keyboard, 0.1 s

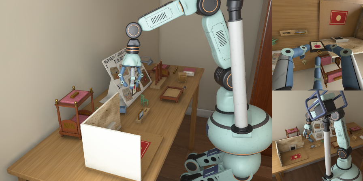R -33 450 1094, -7 98 -21, -78 -18 -60, 42, tips 0 -32 146, 26 17 147, -21 12 145. Base. Camera 666, -1 40 92, 100 2 0

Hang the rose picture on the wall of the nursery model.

> a13 r7 s23 x15
